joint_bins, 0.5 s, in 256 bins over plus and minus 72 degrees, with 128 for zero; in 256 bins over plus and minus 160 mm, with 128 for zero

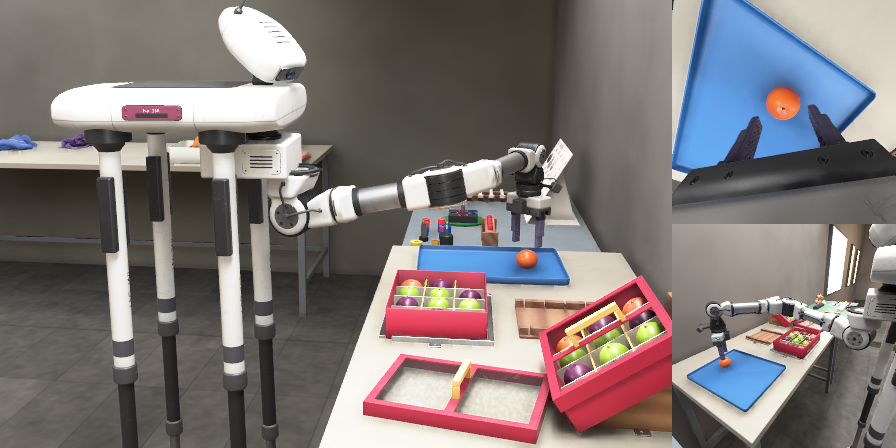R joints 13 102 -90 71 -79 94 15, 809 245 932, 1 0 -100, 69 -73 1, 65. Torso joints 572. Base. Camera 595 -1858 1481, -13 96 -24, 99 14 -1

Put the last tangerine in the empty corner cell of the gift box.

129 126 126 130 126 125 129 145 128 128 128 128
